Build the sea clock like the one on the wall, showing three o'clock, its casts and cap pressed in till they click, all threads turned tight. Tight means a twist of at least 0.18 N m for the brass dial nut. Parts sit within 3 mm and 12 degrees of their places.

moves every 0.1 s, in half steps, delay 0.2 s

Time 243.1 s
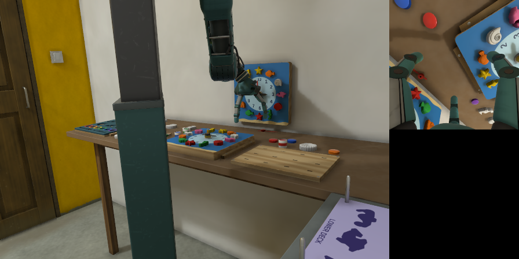C513 R551555548500600500402500517139t500424653i568539653m432540653e522501486

Rt500502500i497498500m503498500
Rt500503499i497498499m503498499
Ri497498499m503498499
Rt500503500i497498500m503498500
Rt500503500i496498500m504498500
Rt500503500i495497500m505497500
Rt500503500
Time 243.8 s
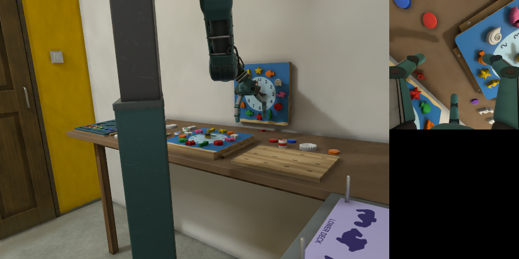C513 R551555548500600500402500517124t500429652i561535653m439535653e522501486

Rt500503500i496498500m504498500
Rt500503500i495497500m505497500
Rt500504500
Rt500504500i496497500m504497500
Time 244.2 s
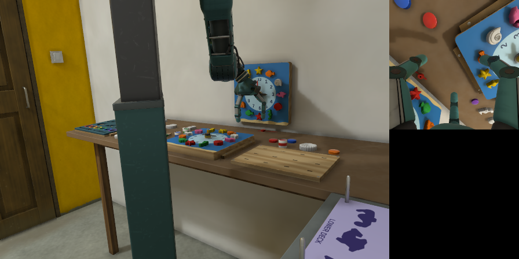C513 R551555548500600500402500517114t500433652i556532652m444532652e522501486

Rt500504500i495497500m505497500
Rt500504500
Rt500504500i495497500m505497500
Rt500504500i495497500m505497500
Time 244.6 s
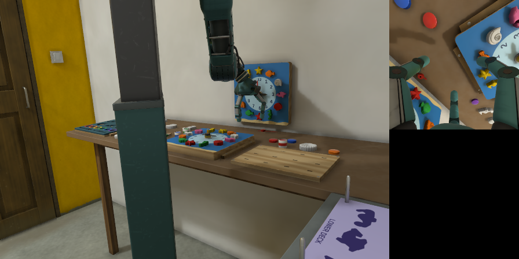C513 R551555548500600500402500517102t500437652i550529652m450529652e522501486

Rt500504500
Rt500504500i496497500m504497500
Rt500504500i496497500m504497500
Rt500505500i496497500m504497500
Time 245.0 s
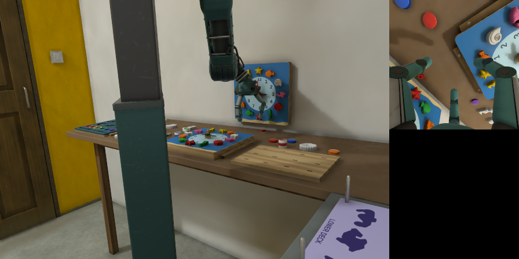C513 R551555548500600500402500517091t500442652i545526652m455526652e522501486

Rt500505500i496498500m504498500
Rt500505500i496498500m504498500
Rt500505500i496498500m504498500
Rt500505500i496498500m504498500
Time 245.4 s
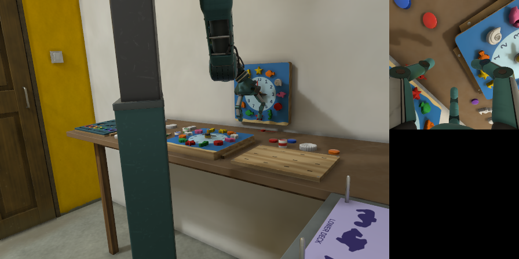C513 R551555548500600500402500517081t500448652i540523652m459523652e522501486

Rt500505500i496498500m504498500
Rt500505500i496498500m504498500
Rt500505500i496498500m504498500
Rt500504500i496498500m504498500
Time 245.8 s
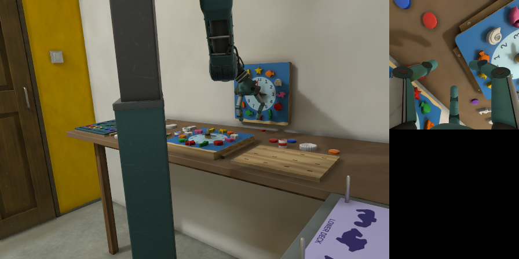C513 R551555548500600500402500517070t500454652i536521652m464521652e522501486

Rt500504500i496497500m504498500
Rt500504500i496497500m504498500
Rt500504500i496498500m504498500
Rt500504500i496498500m504498500
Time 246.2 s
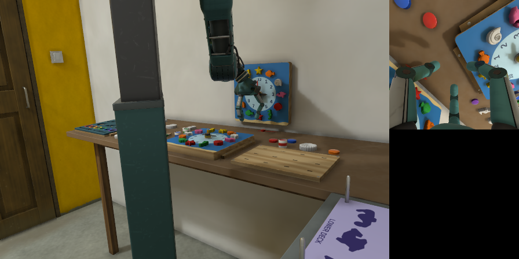C513 R551555548500600500402500517060t500459652i532518652m468519652e522501486

Rt500504500i496498500m504498500
Rt500504500i496498500m504498500
Rt500504500i496498500m504498500
Rt500504500i496498500m504498500
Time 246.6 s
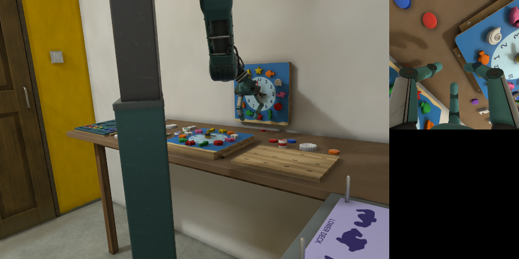C513 R551555548500600500402500517050t500464652i527516652m472516652e522501486

Rt500504500i496498500m504498500
Rt500504500i496498500m504498500
Rt500504500i496498500m504498500
Rt500504500i496498500m504498500
